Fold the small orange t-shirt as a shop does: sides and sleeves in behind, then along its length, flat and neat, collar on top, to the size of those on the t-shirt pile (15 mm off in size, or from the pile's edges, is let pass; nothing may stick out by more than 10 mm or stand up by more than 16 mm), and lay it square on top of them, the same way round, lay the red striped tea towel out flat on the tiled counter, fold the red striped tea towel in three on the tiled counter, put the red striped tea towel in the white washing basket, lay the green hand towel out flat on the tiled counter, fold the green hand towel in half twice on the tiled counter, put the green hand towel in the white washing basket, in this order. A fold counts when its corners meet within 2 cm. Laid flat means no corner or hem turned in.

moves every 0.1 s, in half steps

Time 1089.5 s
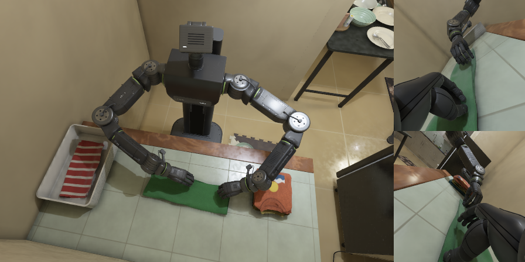C562 R490756320528596493593471476060t512504605i518576605m503575605r489576602l477577591e401711375 L535757306469595495594531516005t512469604i518452605m503451605r489451602l477449592e612704368

Rt501499500 Lt501502501
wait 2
L500502500
L502502501
Rt502499500 L506502501t500503500
L509500499
L509500499
Rt502498499 L509500499t500505501
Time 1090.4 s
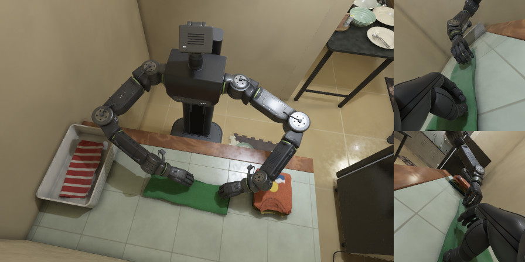C562 R490756320528596493593471476059t512504605i518576605m503575605r489576602l477577591e401711375 L536757306469595495594531516004t513468604i518452605m503451605r489451602l477449592e612705368

L509500499
L509500499
Rt501498500 L509500499t499505502
L509500499t499506502
hold
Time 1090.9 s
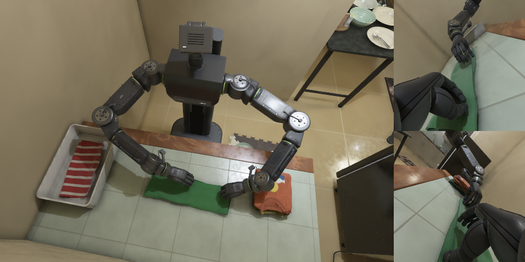C562 R490756320528596493593471476059t513504604i518576605m503575605r489576602l477577591e401711375 L538757305469595495594531516004t514468604i518452605m503451605r489451602l477449592e613705369

Lt498507502
Rt501497500 Lt498508502
hold
Lt497509501
Rt501496501
hold
Lt497509502
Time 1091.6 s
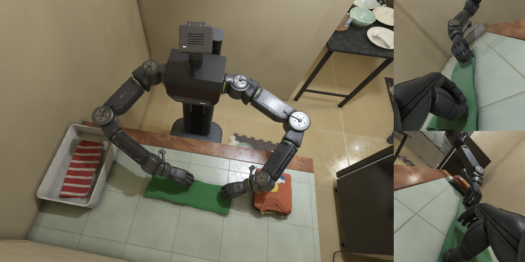C562 R490756320528596493593471476059t513504605i518576605m503575605r489576602l477577591e401711375 L538757305469595495594531516005t513469604i518452605m503451605r489451602l477449592e613705369

R499502502t500496500
R499494502 L500494500
R499486502t500495499e501488498 L500486500e499488497
R499476502 L500480500
R499470502t500497499 L499478502
R496466505499500502500t500502500 L498478504t499502500
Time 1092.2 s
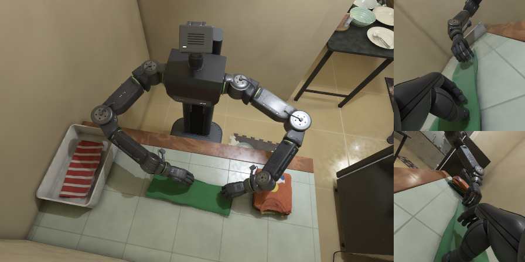C562 R490753320528596493593471476064t513500604i518576605m503575605r489576602l477577591e400708375 L538755305469595495594531516012t511476606i518452605m503451605r489451602l477449592e613703369

R491464505501502503500t500503500 L498478504t501497499
R473464506502502505500t500503500 L498480504t502494499
R456464507503504508500 L499482502t502494499
R429464509502504510500 L497484501
R408464511503506512500e455472539 L497486501
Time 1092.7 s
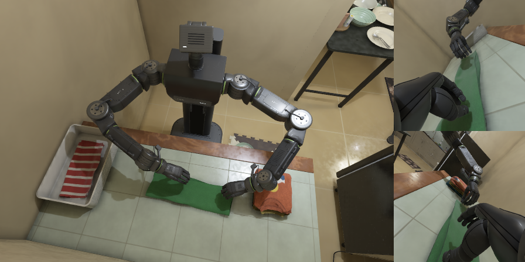C562 R484745321524597493593475474060t513503604i518576605m503575605r489576602l477577591e397703378 L538751305469595495594531516007t512471605i518452605m503451605r489451602l477449592e613702369

R390464514503506512500e449474552 L498490504
R381464514504506511500e450474557 L498492504
R379464513504504511500
R382466512503504512500 L499494502
R391468510505506513500
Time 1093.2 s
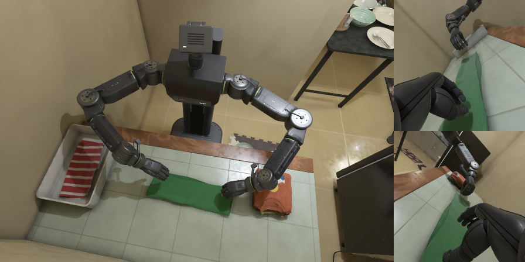C562 R462739323517598495594483470060t513503604i518576605m503575605r489576602l477577591e386698390 L538749305469595495594531516006t512470605i518452605m503451605r489451602l477449592e613702370

R399470507505508513500 L499496502
R406472506506508511500 L499496502
R410472503504508511500e482484532 L499496502
R412474502504508511500e487482525
R415476501504510511500e489484519
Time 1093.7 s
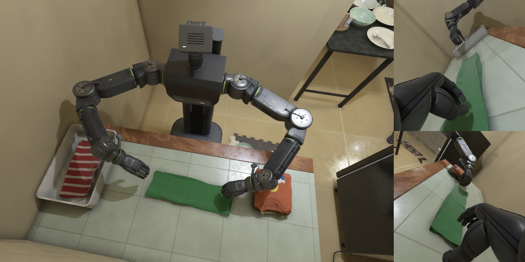C562 R439732324508600497593492464060t513503604i518576605m503575605r489576602l477577591e381695398 L538749305469595495594531516006t512470605i518452605m503451605r489451602l477449592e613701369

R421478501504508511500e492486518 L501498503
R424478500504508511500
R431482499504508511500
R435482498504508511500 L499496502
R440486498503506508500
